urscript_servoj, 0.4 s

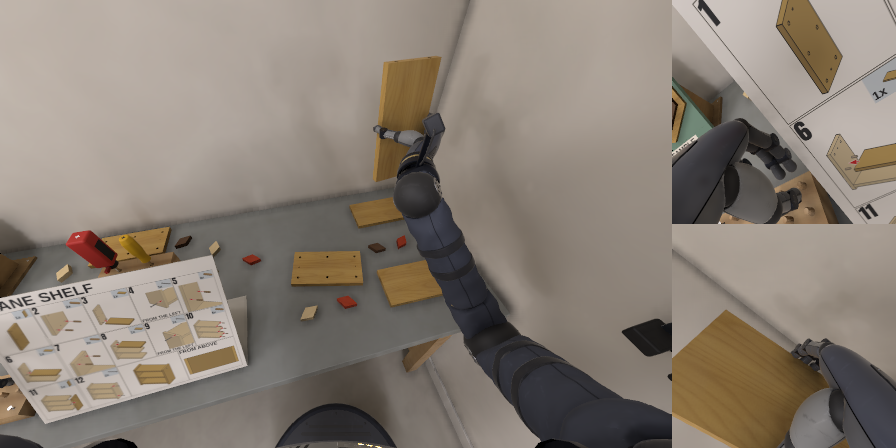R joints 35 12 -28 117 -29 -71 129, 646 -141 439, 91 42 0, 42 -91 0, 96, tips 14 -11 122, 21 119 116, 3 119 116, -13 119 114, -28 112 97. L joints 124 132 -126 88 82 -45 -22, 246 693 83, 0 0 -100, -94 -33 0, 16, tips 15 -31 125, 24 -62 125, 6 -62 126, -10 -40 66, -22 -39 59. Torso joints 783. Base. Head 0 47. Camera 130 1 674, 68 0 -73, 0 -100 0
servoj([0.6057, 0.2130, -0.4887, 2.0370, -0.5056, -1.2305, 2.2438]) # right
rq_move(0) # right
set_thumb([0.014, -0.011, 0.122]) # right
set_index([0.021, 0.119, 0.116]) # right
set_middle([0.003, 0.119, 0.116]) # right
set_ring([-0.013, 0.119, 0.114]) # right
set_little([-0.028, 0.112, 0.097]) # right
servoj([2.1641, 2.3002, -2.2011, 1.5300, 1.4274, -0.7900, -0.3902]) # left
rq_move(213) # left
set_thumb([0.015, -0.031, 0.125]) # left
set_index([0.024, -0.062, 0.125]) # left
set_middle([0.006, -0.062, 0.126]) # left
set_ring([-0.010, -0.040, 0.066]) # left
set_little([-0.022, -0.039, 0.059]) # left
set_torso([0.783])
set_base([0.000, 0.000, 0.0000])
set_head([0.0009, 0.8213])

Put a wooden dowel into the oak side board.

servoj([0.6060, 0.2125, -0.4894, 2.0388, -0.5069, -1.2317, 2.2429]) # right
set_thumb([0.017, 0.015, 0.125]) # right
set_index([0.022, 0.106, 0.121]) # right
set_middle([0.004, 0.114, 0.118]) # right
set_ring([-0.012, 0.113, 0.117]) # right
servoj([2.1665, 2.3028, -2.2068, 1.5275, 1.4223, -0.7802, -0.3898]) # left
rq_move(214) # left
set_index([0.023, -0.062, 0.125]) # left
set_ring([-0.011, -0.040, 0.066]) # left
set_little([-0.021, -0.038, 0.059]) # left
set_base([0.000, 0.000, 0.0005])
set_head([-0.0009, 0.8212])
